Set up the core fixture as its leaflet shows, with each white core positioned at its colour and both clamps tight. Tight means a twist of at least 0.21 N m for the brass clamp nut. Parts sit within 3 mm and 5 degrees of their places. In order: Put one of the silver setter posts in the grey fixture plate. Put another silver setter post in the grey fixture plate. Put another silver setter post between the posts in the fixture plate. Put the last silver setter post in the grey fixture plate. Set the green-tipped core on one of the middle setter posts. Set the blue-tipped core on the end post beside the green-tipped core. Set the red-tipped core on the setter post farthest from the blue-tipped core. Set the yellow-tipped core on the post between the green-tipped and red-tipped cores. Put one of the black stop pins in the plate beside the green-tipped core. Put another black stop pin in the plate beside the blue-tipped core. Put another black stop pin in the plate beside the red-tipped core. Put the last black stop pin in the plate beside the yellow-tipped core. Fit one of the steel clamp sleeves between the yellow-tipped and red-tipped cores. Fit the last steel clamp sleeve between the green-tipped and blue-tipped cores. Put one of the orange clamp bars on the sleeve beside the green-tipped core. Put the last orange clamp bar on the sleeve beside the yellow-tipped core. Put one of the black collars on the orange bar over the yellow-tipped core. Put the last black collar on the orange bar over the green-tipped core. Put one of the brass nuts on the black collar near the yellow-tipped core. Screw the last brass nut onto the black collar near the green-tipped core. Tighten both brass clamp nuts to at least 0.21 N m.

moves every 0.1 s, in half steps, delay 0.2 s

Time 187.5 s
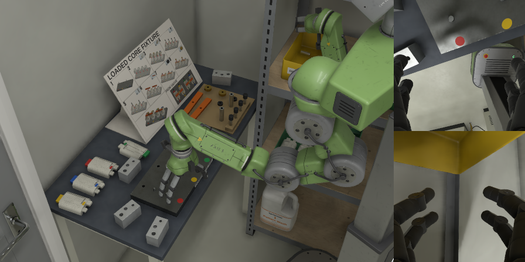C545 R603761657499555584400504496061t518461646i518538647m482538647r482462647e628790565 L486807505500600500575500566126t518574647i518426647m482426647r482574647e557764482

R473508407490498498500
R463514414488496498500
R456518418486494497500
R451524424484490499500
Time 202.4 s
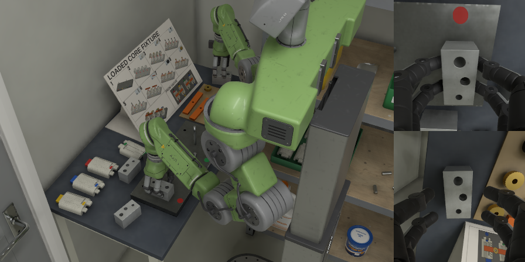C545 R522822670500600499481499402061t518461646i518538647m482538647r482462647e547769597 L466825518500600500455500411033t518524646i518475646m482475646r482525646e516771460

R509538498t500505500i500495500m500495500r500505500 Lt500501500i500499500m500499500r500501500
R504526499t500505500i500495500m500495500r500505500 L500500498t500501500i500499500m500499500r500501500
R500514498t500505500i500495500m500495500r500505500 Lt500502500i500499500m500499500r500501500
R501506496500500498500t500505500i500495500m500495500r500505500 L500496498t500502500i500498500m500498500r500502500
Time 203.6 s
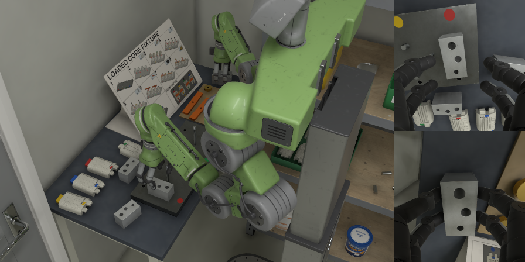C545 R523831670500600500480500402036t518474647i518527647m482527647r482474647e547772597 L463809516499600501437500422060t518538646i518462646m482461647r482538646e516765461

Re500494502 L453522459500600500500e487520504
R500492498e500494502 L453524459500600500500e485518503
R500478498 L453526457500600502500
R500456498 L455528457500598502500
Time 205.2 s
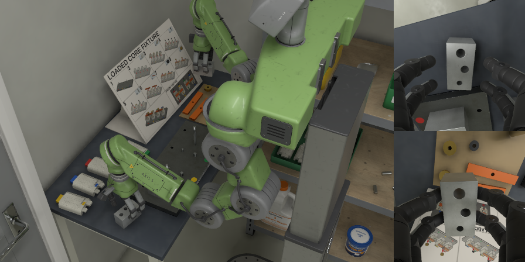C545 R502799643500600501473501404034t518476646i518525646m482525646r482475646e541763583 L440823497500600500426500567060t518538646i518462646m482461647r482538646e507779463

R440498375498508502500
R446498376498508500500
R451498373498510500500
R457498370498510500500
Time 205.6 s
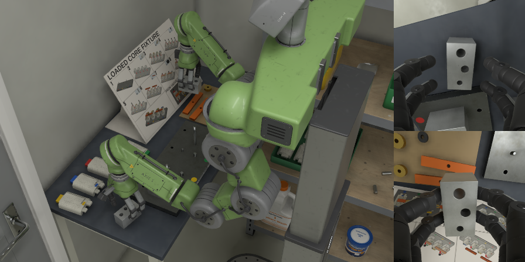C545 R491799621500600501468501405034t518476646i518525646m482525646r482475646e541765569 L441822497500600500426500567060t518538646i518462646m482461647r482538646e507779463

R464498367498510502500 L502500498
R473498365498510502500
R499498367498508500500
R526500375498508500500
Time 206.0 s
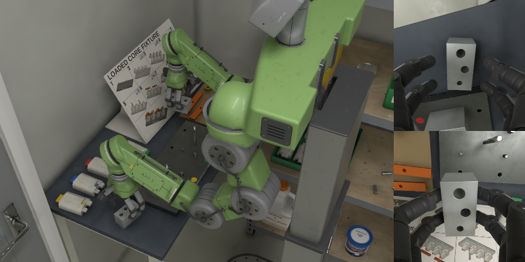C545 R481799591500600501461501408034t518476646i518525646m482525646r482475646e543765557 L441823497500600500426500567060t518538646i518462646m482461647r482538646e507779463

R544516394498508500500e566508462
R546538419e562520473
R534566451496502499500e548532483 Le498502502
R517584477
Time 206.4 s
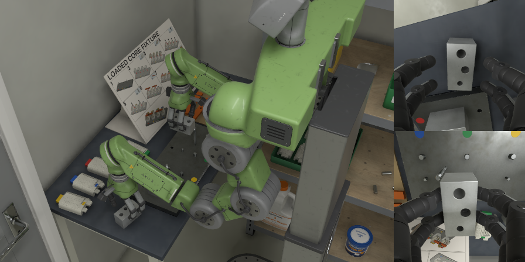C545 R484800569500600502456501410034t518476646i518525646m482525646r482475646e554765548 L441823497500600500426500567060t518538646i518462646m482461647r482538646e507780463

R505576493498502500500e517534495
R500554498
R502528498
hold
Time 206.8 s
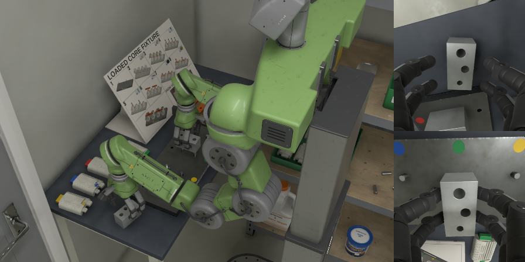C545 R489816563500600500455500411034t518476646i518525646m482525646r482475646e561773546 L441823497500600500426500567060t518538646i518462646m482461647r482538646e507780463

hold
hold
hold
hold
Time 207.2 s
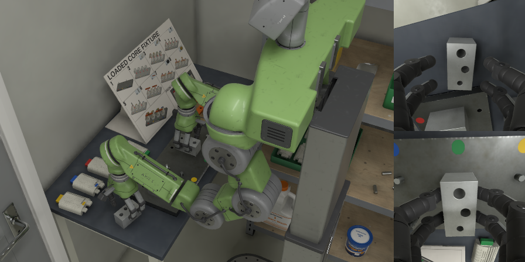C545 R489819563500600500455500411034t518476646i518525646m482525646r482475646e562775545 L441823497500600500426500567060t518538646i518462646m482461647r482538646e507780463

hold
R502498500 L502498500
hold
hold
hold
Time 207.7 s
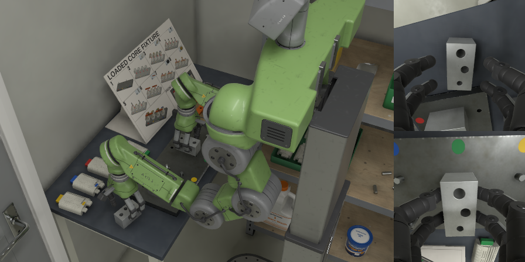C545 R489820563500600500455500411034t518476646i518525646m482525646r482475646e562775545 L440823497500600500426500567060t518538646i518462646m482461647r482538646e507780463

R502500498
R502504498
R502508498
R502508498
R504506499
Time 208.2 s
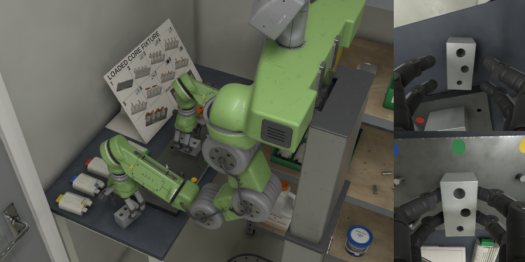C545 R489820563500600500455500411034t518476646i518525646m482525646r482475646e562775545 L441823497500600500426500567060t518538646i518462646m482461647r482538646e507780463

R502506498
R502508500
R502506500
R502504498
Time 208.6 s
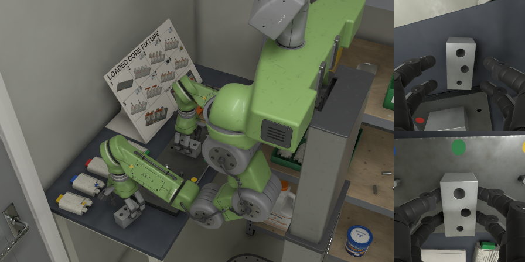C545 R489822563500600500455500411034t518476646i518525646m482525646r482475646e562776545 L441823497500600500426500567060t518538646i518462646m482461647r482538646e507780463

R502506498
R502508500
R502506500
R502502500
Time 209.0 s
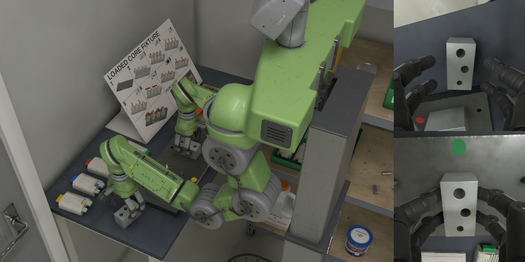C545 R489824563500600500455500411034t518476646i518525646m482525646r482475646e562777545 L441823497500600500426500567060t518538646i518462646m482461647r482538646e507780463

R502502498
hold
hold
Rt500513496i500481494m500481494r500518494 L502518500t500495500i500505500m500505500r500495500
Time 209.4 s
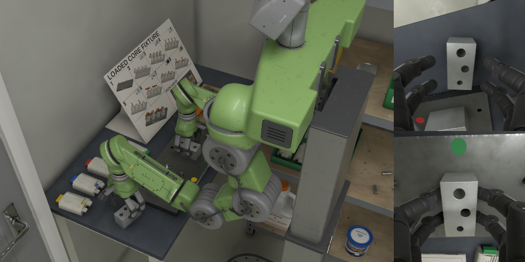C545 R489825563500600500455500411034t518476646i518525646m482525646r482475646e562777545 L441823497500600500426500567060t518538646i518462646m482461647r482538646e507780463

Rt500499500i500499500m500499500r500501500 L500536500
Ri500501500m500501500r500499500 L500538500t500495500i500505500m500505500r500495500
Rt500499500i500501500m500501500r500499500 L500528500502502500500t500495500i500505500m500505500r500495500
Rt500499500i500502500m500502500r500499500 L502516498t500495500i500505500m500505500r500495500
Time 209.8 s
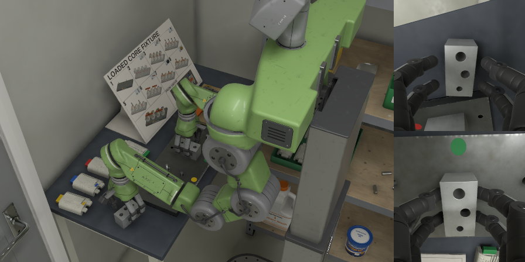C545 R489825563500600500455500411035t518475646i518526646m482526646r482475646e562777545 L441826497500600500426500567054t518535647i518465646m482464647r482535646e507781463

R502496500t500498500i500502500m500502500r500498500 L502504498500500500500t500495500i500505500m500505500r500495500
R502482500t500491500i500509500m500509500r500491500 Lt500495500i500505500m500505500r500495500
R502464498t500489500i500510500m500511500r500489500 L502498500t500495500i500505500m500505500r500495500
R502438500m500509500 Lt501500500i500505500m500505500r500495500
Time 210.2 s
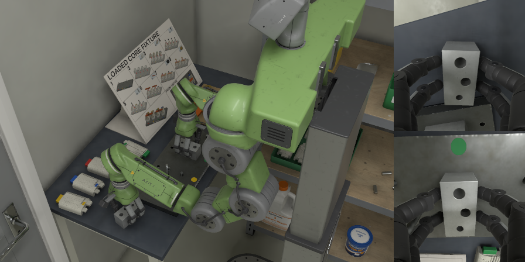C545 R489825563500600500455500411041t518472646i518529647m482529647r482472647e562777545 L440831497500600500426500567041t518528647i518471647m482470647r482529647e508783463

R502418502 Lt500501500i500501500m500505500r500499500
R498418510 Lt500494498i500508498m500508498r500493498
R496434520 Lt500483495i500522493m500521493r500478493
R493458539 Lt500475490i500533485m500533485r500466485
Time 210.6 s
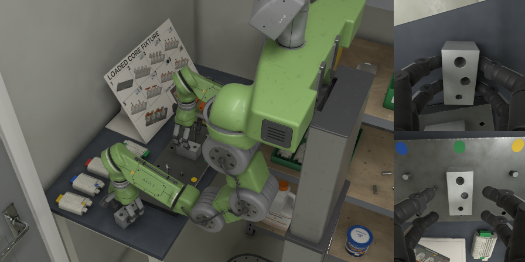C545 R489811563500600500455500411060t518462646i518538647m482538647r482462647e561772545 L440830497500600500426500567038t519528647i518473647m482474647r482527647e508783463

R487478557 Lt500474490i500535484m500535484r500464484
R488488573 Lm500535484
R491490582 L502494500
R495492568 L502480498
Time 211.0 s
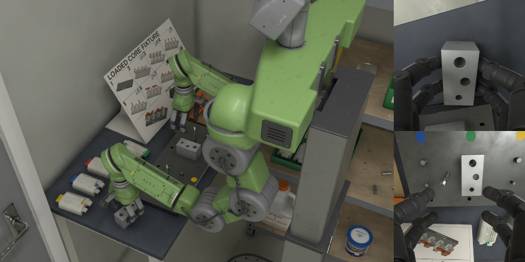C545 R487804573500600500455500411060t518462646i518538647m482539647r482462647e556765547 L440831497500600500426500567034t519525646i518475646m482475646r482525646e508783463

R497494548 L502460502500498500500
R499496524 L502442523500484500500
L504430545500466500500
R504498499 L504436576500444500500
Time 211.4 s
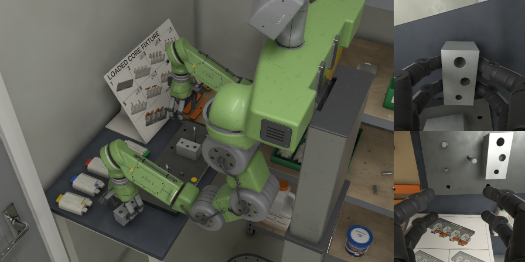C545 R485802586500600499455500411060t518462646i518538647m482539647r482462647e550763552 L440826498500600500425500566033t519525646i518475646m482475646r482525646e507782463

L504452596500430500500
L503462611500422500500
L503466611500420500500
L504466609502420500500
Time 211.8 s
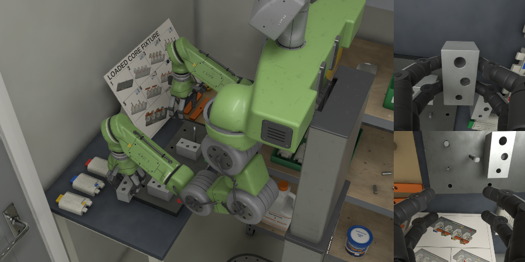C545 R485802586500600500455500411060t518462646i518538647m482539647r482462647e550763552 L441814515500600500404500529033t519525646i518475646m482475646r482525646e502773469

L509466605502420500500e468460561
L519464593502422500500
L536466578502424500500
L566470541502430500500
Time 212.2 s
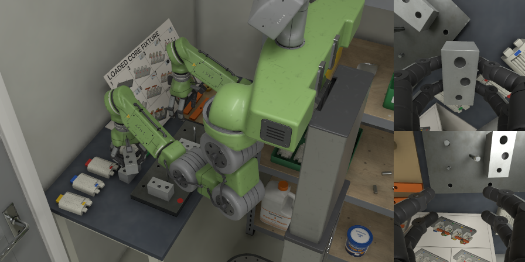C545 R485802586500600500455500411060t518462646i518538647m482539647r482462647e550763552 L442808538501600499404500472033t519525646i518475646m482475646r482525646e494763482

L594472508502436500500
L611476482502444500500e561496457
L615480473500448500500
L599502472500456498500
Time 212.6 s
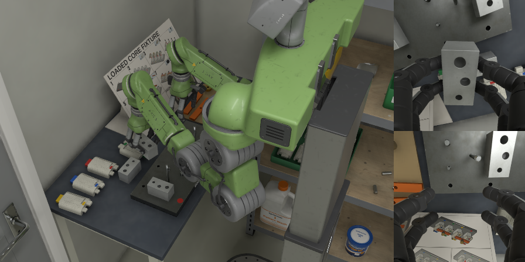C545 R485802586500600500455500411060t518462646i518538647m482539647r482462647e550763552 L457802545500600500429500430033t519525646i518475646m482475646r482525646e499757484

L577528478500464498500
L547562487498478498500
L523580494498490498500
L509574498
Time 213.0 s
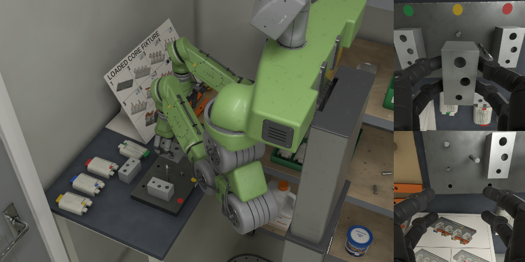C545 R485802586500600500455500411060t518462646i518538647m482539647r482462647e550763552 L475804541499600501451500413033t519525646i518475646m482475646r482525646e510758474

L503550496
L501522496
hold
hold
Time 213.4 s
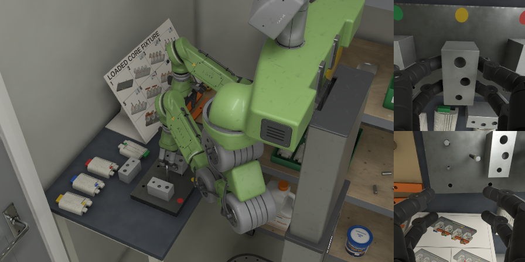C545 R485802586500600500455500411060t518462646i518538647m482539647r482462647e550763552 L477818541500600500455500411033t519525646i518475646m482475646r482525646e512764472

hold
L500498498
hold
L502500498
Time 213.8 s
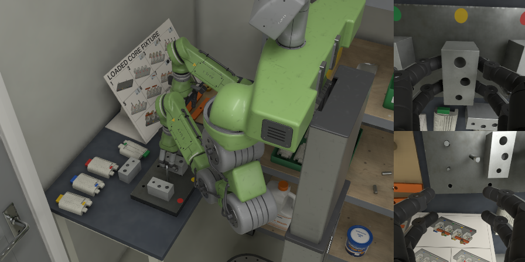C545 R485802586500600500455500411060t518462646i518538647m482539647r482462647e550763552 L477819540500600500455500411033t519525646i518475646m482475646r482525646e512765472

L503504496
L503506496
L503506496
L502506498
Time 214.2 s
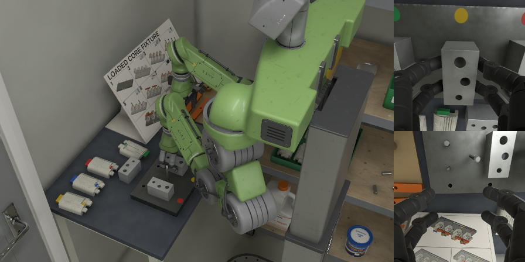C545 R485802586500600500455500411060t518462646i518538647m482539647r482462647e550763552 L477820540500600500455500411033t519525646i518475646m482475646r482525646e512765472

L500506498
L500506500
L502508498
L502508498
